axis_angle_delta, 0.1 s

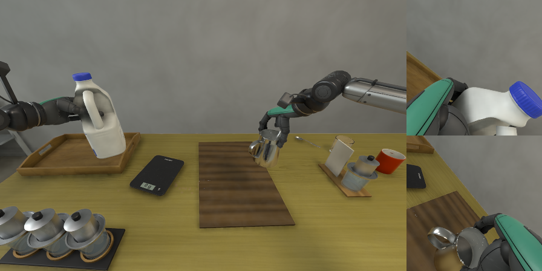R 603 -229 415, 1 0 -100, 94 35 0, 65, tips 15 8 125, 24 89 125, 6 87 125, -10 43 56, -22 42 51. L 629 334 511, 50 -82 -29, -84 -54 9, 61, tips 6 -5 123, 20 -80 126, 4 -82 126, -12 -86 121, -27 -89 109. Base. Head 0 24. Camera 159 1 702, 85 0 -53, 0 -100 0

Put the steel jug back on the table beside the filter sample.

right position: -0.2 0.0 0.2; rotation: 0.56 -0.83 0.00 0.2; gripper: 5.0; thumb: 0.2 3.2 -0.5; index: -0.2 -1.9 -0.1; middle: 0.0 -1.5 -0.2; ring: 0.0 0.0 0.0; little: 0.1 0.0 0.0
left position: -0.2 0.0 0.3; rotation: -0.39 0.92 0.08 0.4; gripper: 4.6; thumb: 1.1 -4.5 -0.8; index: 0.0 2.5 -0.5; middle: 0.1 1.6 -0.4; ring: 0.0 0.4 0.0; little: 0.1 0.3 0.1
base: -1.3 -4.6 -0.1
